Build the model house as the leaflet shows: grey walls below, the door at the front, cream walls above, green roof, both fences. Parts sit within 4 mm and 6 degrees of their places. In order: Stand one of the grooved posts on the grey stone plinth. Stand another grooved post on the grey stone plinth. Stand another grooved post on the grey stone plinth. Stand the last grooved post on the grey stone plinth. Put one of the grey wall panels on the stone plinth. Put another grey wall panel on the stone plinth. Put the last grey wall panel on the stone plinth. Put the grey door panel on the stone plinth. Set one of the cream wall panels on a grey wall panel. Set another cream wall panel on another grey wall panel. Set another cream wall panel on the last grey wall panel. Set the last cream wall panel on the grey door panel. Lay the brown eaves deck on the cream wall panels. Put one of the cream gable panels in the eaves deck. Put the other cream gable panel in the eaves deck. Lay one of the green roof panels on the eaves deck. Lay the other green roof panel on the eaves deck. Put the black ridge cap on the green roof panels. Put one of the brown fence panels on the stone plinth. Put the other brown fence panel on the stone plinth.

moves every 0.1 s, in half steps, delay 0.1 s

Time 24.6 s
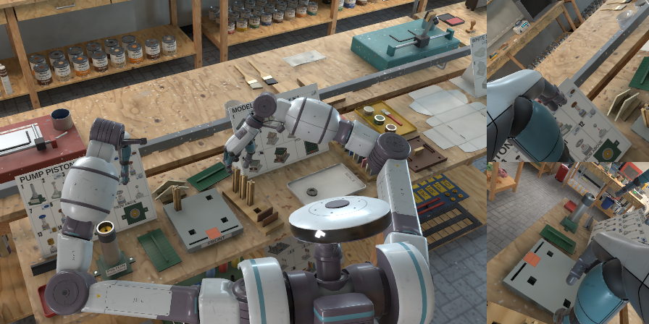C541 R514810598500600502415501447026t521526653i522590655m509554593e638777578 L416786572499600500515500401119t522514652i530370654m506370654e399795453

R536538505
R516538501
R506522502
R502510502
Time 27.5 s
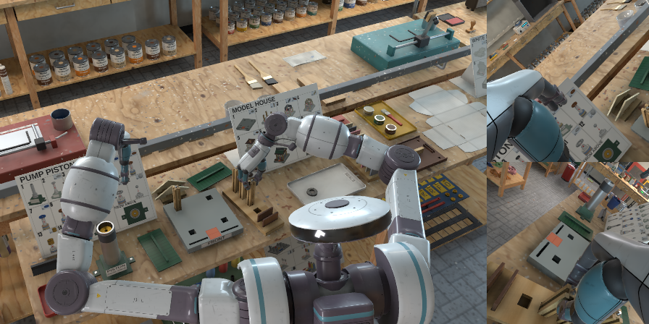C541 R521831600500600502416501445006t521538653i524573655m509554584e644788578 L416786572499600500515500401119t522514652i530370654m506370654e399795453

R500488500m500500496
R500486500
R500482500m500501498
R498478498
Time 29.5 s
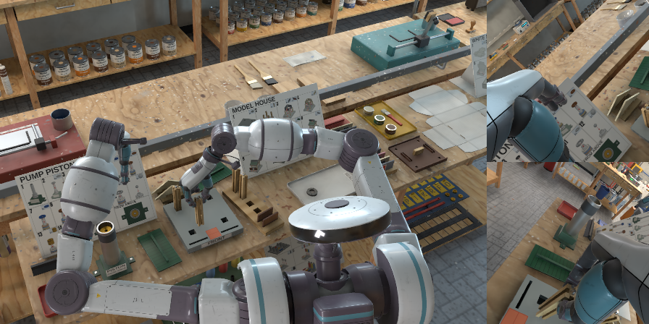C541 R471820563503600503409505459006t521538653i524573655m509555579e603771576 L415786572499600500515500401119t522514652i530370654m506370654e399795454

R483520489
R496516496
hold
hold
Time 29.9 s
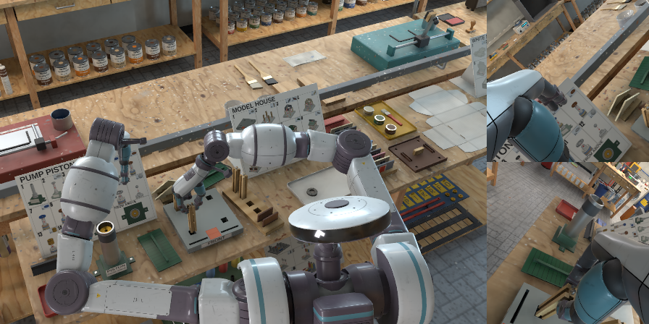C541 R468824561503600504409504459007t522538653i524573655m509556579e601772576 L415787572499600500515500401119t522514652i530370654m506370654e399795454

R500500500
hold
hold
R500502502498500502500
hold
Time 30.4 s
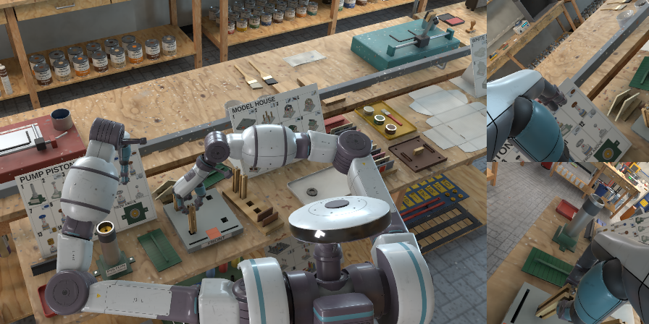C541 R468824561503600504409504459007t522538653i524573655m509556579e601773576 L415787572499600500515500401119t522514652i530370654m506370654e399795453

R500504502498500502500
R498504500498500502500
hold
hold
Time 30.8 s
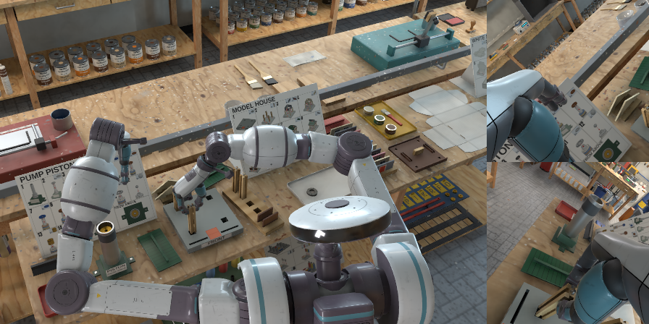C541 R468825561501600503409502459007t522538653i524573655m509556579e602775577 L415786572499600500515500401119t522514652i530370654m506370654e399795453

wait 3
R500502500
R500504500
R502506500
R502506500
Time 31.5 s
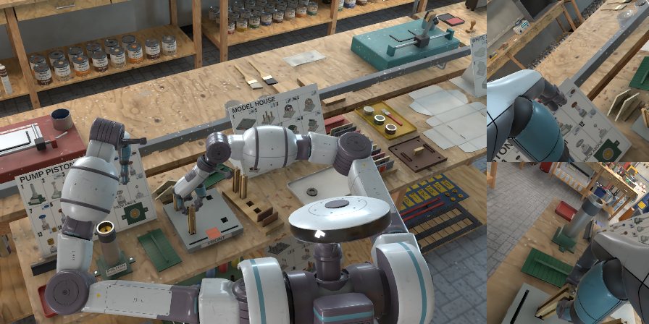C541 R468825561501600503409502459007t522538653i524573655m509556579e602775577 L415786572499600500515500401119t522514652i530370654m506370654e399795453

R500506500
R498506500
R500508500
R500510500e502498500
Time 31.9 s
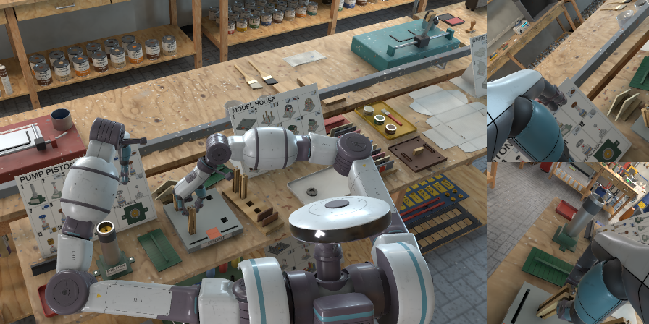C541 R468827561501600503409502459007t522538653i524573655m509556579e602776577 L415786572499600500515500401119t522514652i530370654m506370654e399795453

R500512500
R500510500
R500510500
R500508500
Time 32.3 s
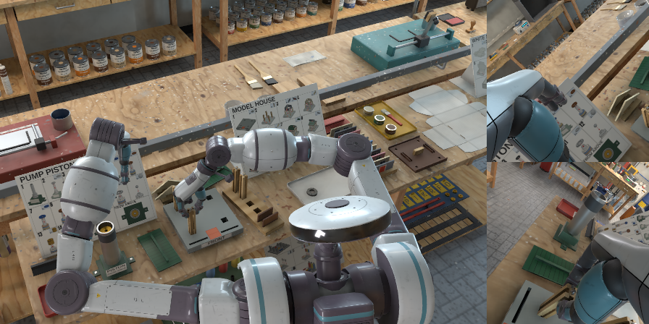C541 R468829561501600503409502459007t522538653i524573655m509556579e602776577 L415786572499600500515500401119t522514652i530370654m506370654e399795453

R500506500
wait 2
R500500500t502515496i502485495
R500502500t501505499i501495499
Rt500499500i500501500
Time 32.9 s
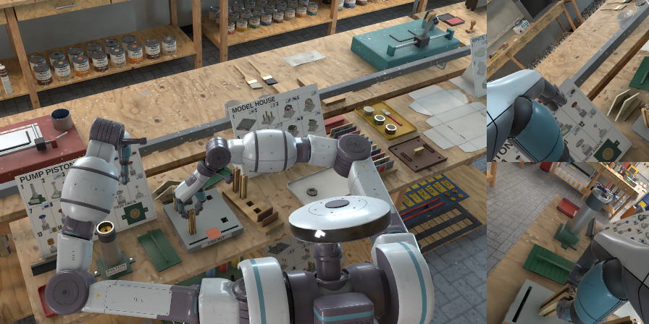C541 R468830561501600503409502459007t522538653i524573655m509556579e602777577 L415786572499600500515500401119t522514652i530370654m506370654e399795453

hold
Rt500499500
Ri500500499
Rt500497500i499503500
Rt500493500i498509500m500499503
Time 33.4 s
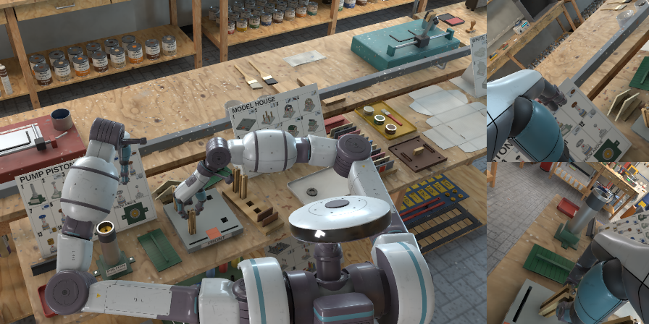C541 R468830561501600503409502459011t521535653i524576655m509556579e602777577 L415786572499600500515500401119t522514652i530370654m506370654e399795453

Rt500492500i498511500m500499504
Rt500500501i500503500m500499509
R500492500t500500501i500502500m500499505
R500480500t500497500i500503500m500500503
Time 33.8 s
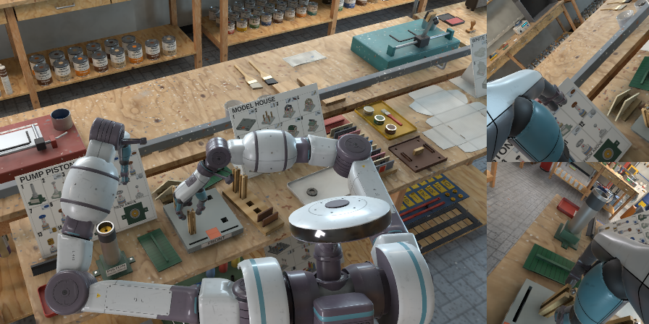C541 R468830561501600503409502459018t522531654i523583655m509555586e602777577 L415787572499600500515500401119t522514652i530370654m506370654e399795453

R500460500t500494500i499506500m500500503
R500446500t500496500m500501504e500470496
R504442504t500499500m500500503e506470496
R511448509500498500500m500500503e508478497
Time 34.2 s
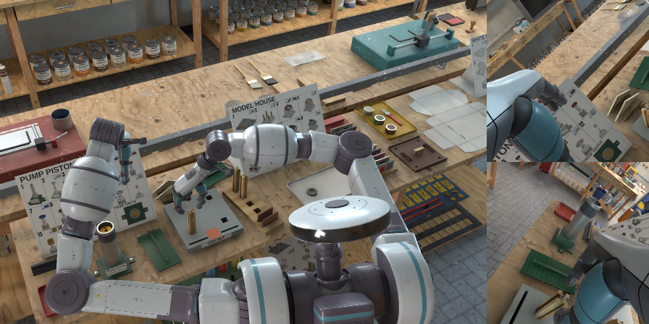C541 R468820561501600503409502459026t521526654i522589655m509555590e602772576 L415787572499600500515500401119t522514652i530370654m506370654e399795453

R524456526500496500500e522486500
R539464543500496500500m500500502e532494504
R556474558498494500500m500500502e545504507
R567482570498494500500e555512508
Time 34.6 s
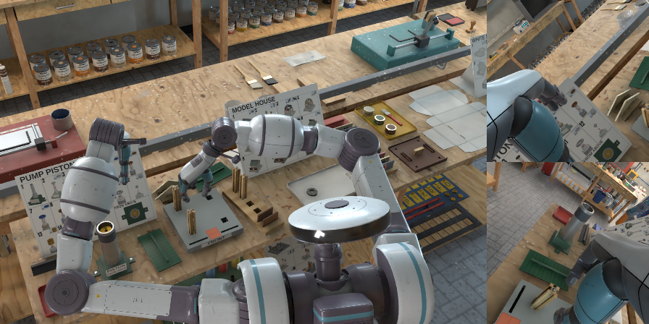C541 R476812569500600503410501456026t521526654i522590655m509554592e609770577 L415787572499600500515500401119t522514652i530370654m506370654e399796454

R571490575500494500500e555516508
R573496575500492498500e549520507
R573502575500492498500e548516505
R572506577500494498500e548516503
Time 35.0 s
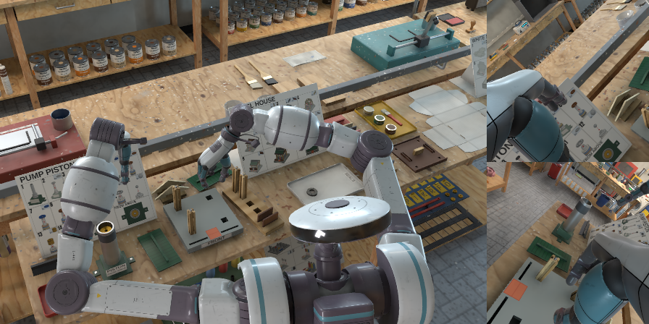C541 R491811585500600502413501451026t521526654i522590655m509554593e620774579 L415786572499600500515500401119t522514652i530370654m506370654e399795453

R572508577498494498500e544518501
R572510577498492498500e536520501 Le500502500
R567510570500492500500e530516502
R558520560500494498500e528520500
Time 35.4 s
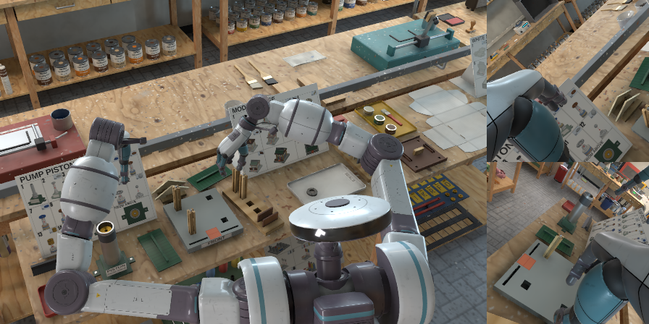C541 R507813600500600501415500447026t521526654i522590655m509554593e629779579 L416787572499600500515500401119t522514652i530370654m506370654e399796453

R543516547e518514501
R532524534502498498500e512512501
R517524517e506512502
R505514508500498500500e502504500
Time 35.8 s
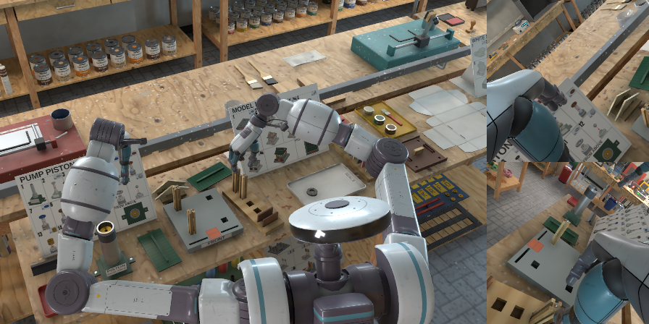C541 R514817608500600502416501445026t521526654i522590655m509554593e633782579 L415786572499600500515500401119t522514652i530370654m506370654e399796454

R500510500e500504500
hold
hold
R500512500502502498500t500502500i500498500
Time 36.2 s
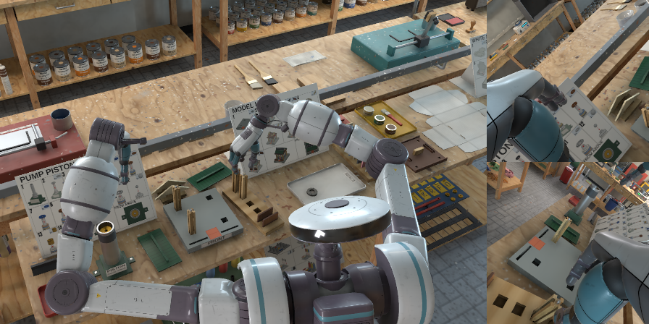C541 R514818608500600501417501445026t521526654i522590655m509554593e633782579 L415786572499600500515500401119t522514652i530370654m506370654e399795454

R502526500t500505500i501494500
R502540502t500506500i501494500
R500546502t500506500i501494500
R500542502t500505500i501494500
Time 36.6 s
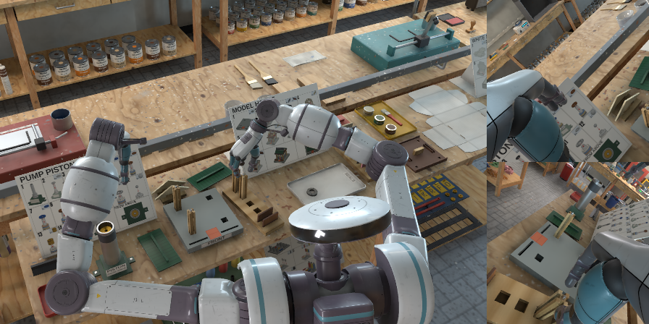C541 R514826608501600502416502445017t522532654i523584655m509554593e633786579 L415786572499600500515500401119t522514652i530370654m506370654e399795454

R500534500t500505500i500494500e506512500
R500522500t500505500i500494500
R500514500t500505500i501494500
Rt500505500i501494500
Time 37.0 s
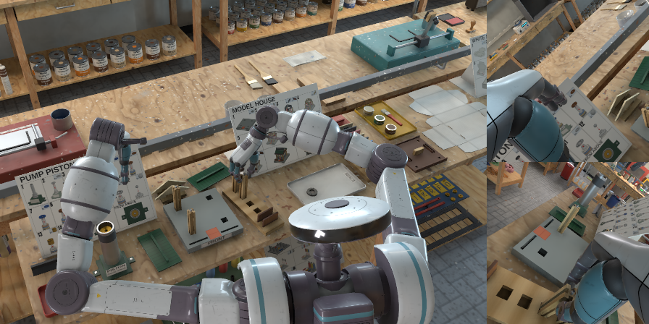C541 R514831608501600502416502445008t522537654i523577655m509554593e634788579 L415786572499600500515500401119t522514652i530370654m506370654e399796454

Rt500504499i501496499
Rt501512496i502489496m500500497
Rt502519494i503481493m500499496
Rt502521493i503479492
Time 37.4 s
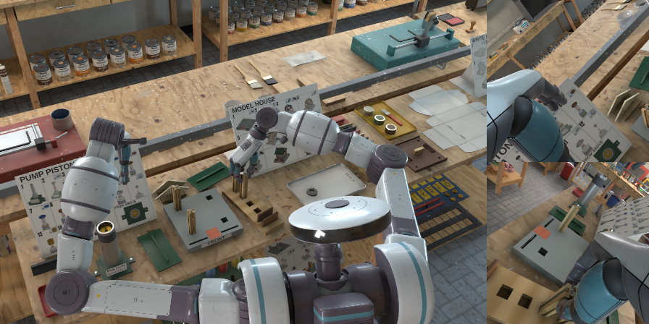C541 R514831609501600502416502445005t522539653i524575655m509554591e634789579 L415786572499600500515500401119t522514652i530370654m506370654e399796454

Rt502521493m500500496
Rm500500496
Rm500500496
Rm500500496
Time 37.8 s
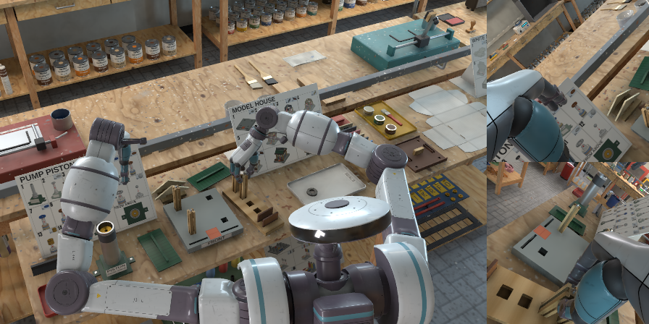C541 R514831609501600502416502445004t521540653i524575655m509554586e634789579 L415786572499600500515500401119t522514652i530370654m506370654e399796454

hold
Rm500500496
R500496500
R500492500m500500496
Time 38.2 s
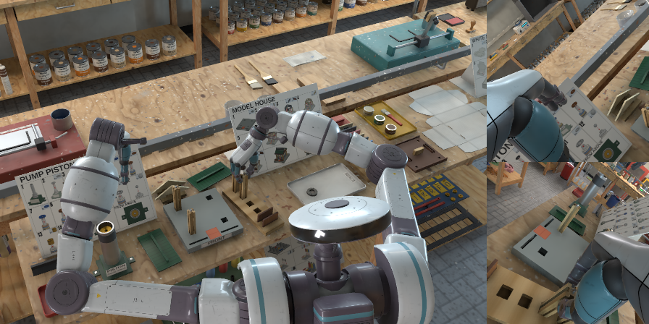C541 R514831609501600502416502445004t521540653i524575655m509554582e634789579 L415787572499600500515500401119t522514652i530370654m506370654e399796454

R500488500
R500486500
R500482500t503520494m500502499
R500476498
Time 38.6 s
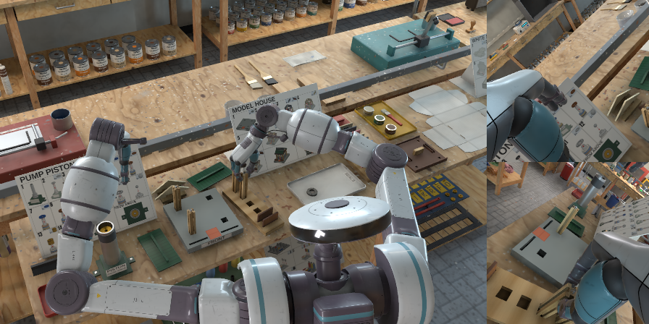C541 R514827609501600502416502446005t521540653i524575655m509555579e634787579 L415787572499600500515500401119t522514652i530370654m506370654e399796454

R496470494
R487466487500502500500
R474470472500506500500e492472499
R459476459500508500500
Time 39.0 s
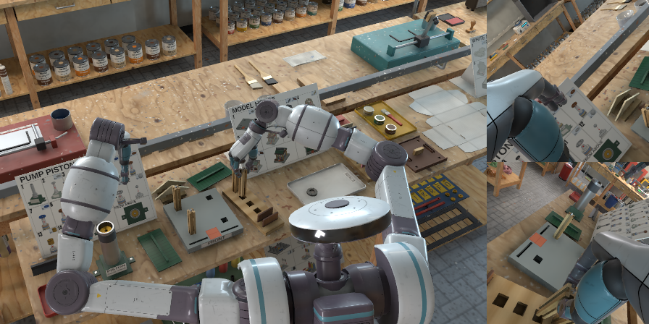C541 R512822606501600502415502447006t521540653i524575655m509556578e632784579 L416786572499600500515500401119t522514652i530370654m506370654e399795454

R439482460500510500500
R424488471500510500500
R415490494500510502500e432486501
R415494512500510502500e428484497
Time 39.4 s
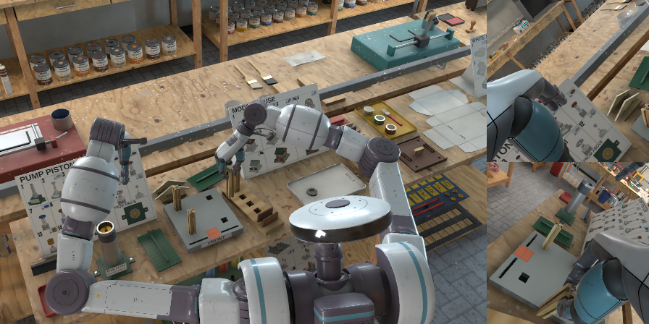C541 R495818600501600502411502454006t521540653i524575655m509556578e622780579 L415787572499600500515500401119t522514652i530370654m506370654e399795453

R423500521500510502500
R437504520502506502500
R457518515502504502500
R473524512
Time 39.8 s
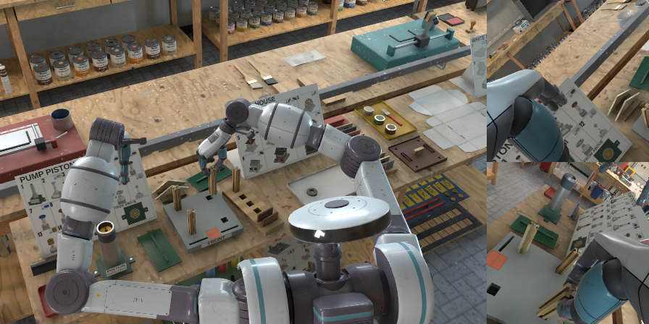C541 R483820604501600502409502458006t521540653i524575655m509556578e608780578 L415786572499600500515500401119t522514652i530370654m506370654e399796454

R488524507502502500500
R496516502
R500508500
hold
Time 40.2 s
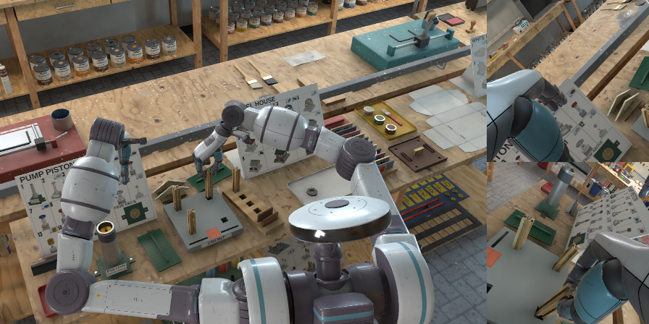C541 R482823605501600502409502459006t521540653i524575655m509556578e606782578 L416786572499600500515500401119t522514652i530370654m506370654e399796454

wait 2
R500502500
R502506500
R502510500
R500510500
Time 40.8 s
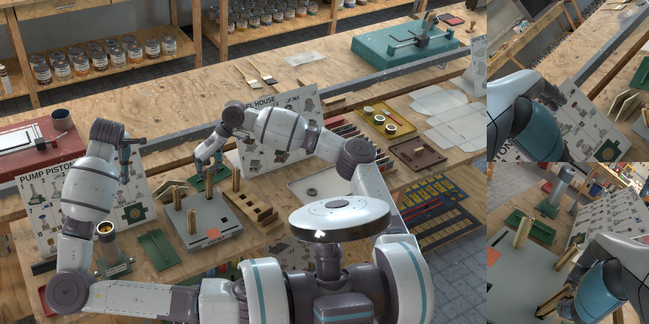C541 R482824605501600503409502459006t521540653i524575655m509556578e607783578 L415786572499600500515500401119t522514652i530370654m506370654e399796454

R500508500
R500504500t504520494e500494500
R500504500
R500504500
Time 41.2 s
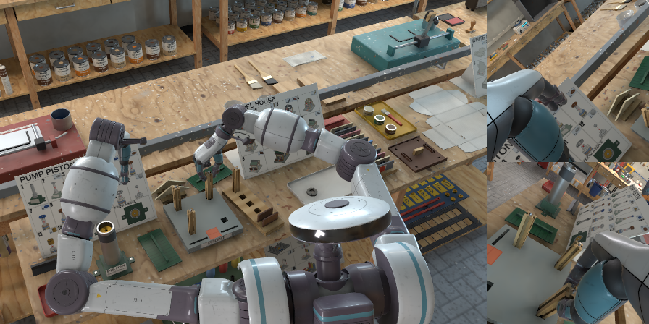C541 R482826605501600503409502459006t522540653i524575655m509556578e607782578 L415786572499600500515500401119t522514652i530370654m506370654e399795454

R500508500
R500506500
R500508500
R500510500
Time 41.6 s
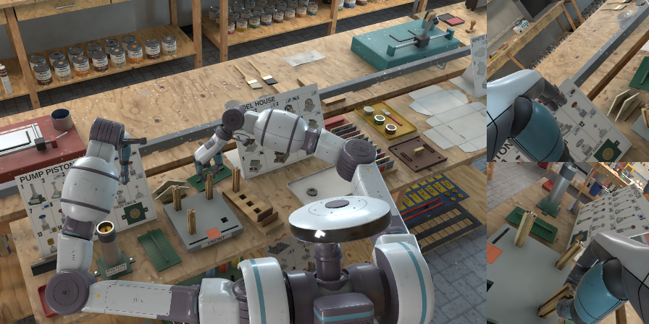C541 R482827605501600503409502459006t522540653i524575655m509556578e607783578 L415787572499600500515500401119t522514652i530370654m506370654e399795454

R500510500
R500510500
R500510500
R500510500
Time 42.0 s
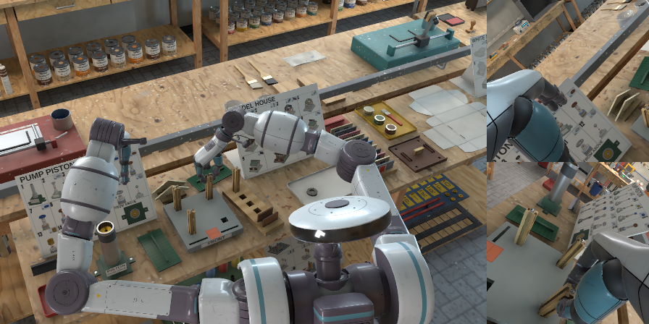C541 R482830605501600503409502459006t522540653i524575655m509556578e607785579 L415786572499600500515500401119t522514652i530370654m506370654e399795454

R500506500
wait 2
R500502500t502510497i502490497
Rt501500500i500499500
R500504500t500499500i500501500
hold
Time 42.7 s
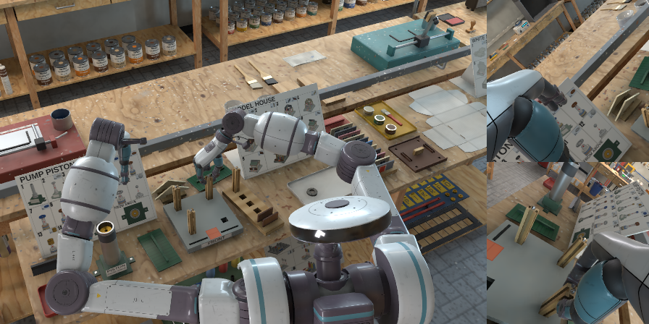C541 R482830605501600503409502459008t522538653i524576655m509556579e607785579 L415786572499600500515500401119t522514652i530370654m506370654e399795454

Rt500500499i500501500
Rt500499500
Rt500496500i499505500m500500501
Rt500492500i499509499m500501504
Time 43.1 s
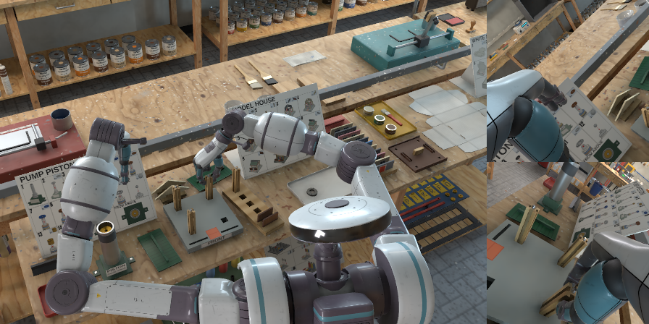C541 R482831605501600503409502459011t522536653i524578655m509556579e607786579 L415787572499600500515500401119t522514652i530370654m506370654e399795454

Rt500494500m500498508
Rt500497500i500504500m500498510
R500492500m499498509
R500482500t499497500i499503500m499500506
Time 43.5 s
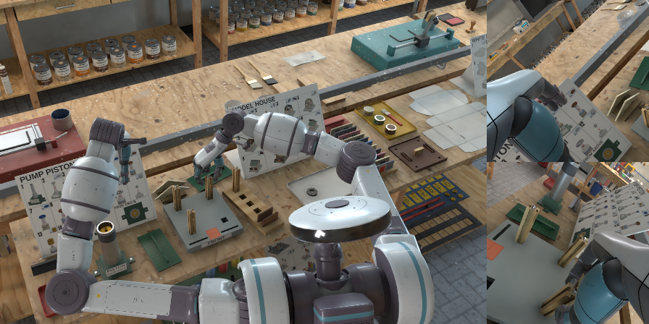C541 R482830605501600503409502459019t522531653i523586655m509554589e607785579 L415787572499600500515500401119t522514652i530370654m506370654e399795454

R500466500t500496500i499504500
R500448500m500500502e500470496
R506442504e504466496
R519450509500496500500e510474499 Le502502502
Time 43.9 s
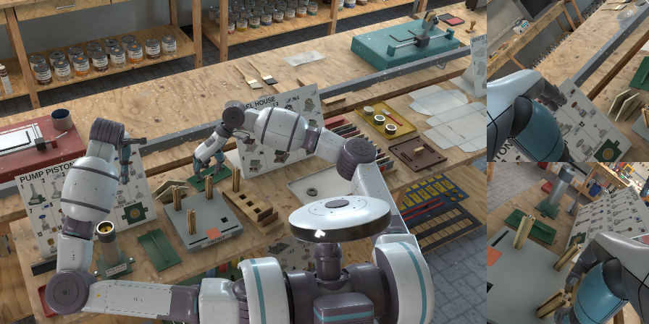C541 R482821605501600503409502459024t522527653i522589655m508554593e607780578 L415786572499600500515500401119t522514652i530370654m506370654e399795453

R539464519498492500500t500499500e520486501
R560474532498490500500e532496504
R573482541500488500500e542500503
R579492541500486500500e538506505
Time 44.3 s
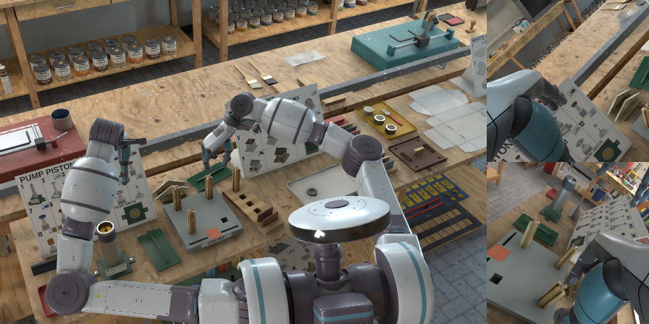C541 R493815611500600503412501452025t521526653i522589655m508554593e614779579 L415787572499600500515500401119t522514652i530370654m506370654e399796454

R573500535498488498500e538508501
R560510528498490498500e526512504
R540514521500492498500e520508501 Le500496498
R523524512
